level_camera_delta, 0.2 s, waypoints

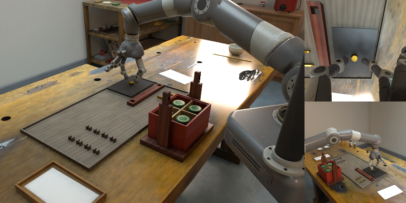R -81 505 1194, -3 100 2, -82 -3 57, 36, tips 0 -31 175, 30 122 160, 0 28 178, -30 125 157. Base. Camera 567, 2 47 88, 100 -4 0

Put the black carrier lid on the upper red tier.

R500513500500500500501t500500500i500504496m500500500r500500500 B500500500
